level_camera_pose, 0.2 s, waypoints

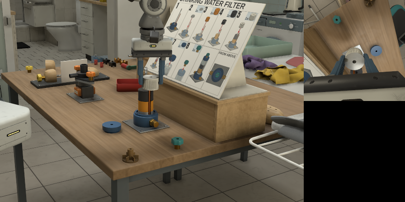R 1 322 1235, -1 100 3, -99 -1 -16, 48. Base. Camera 496, 0 30 95, 100 -1 0
R500580559499600503401499484048 B500500500

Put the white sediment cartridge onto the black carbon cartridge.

R499569566500600505400499510037
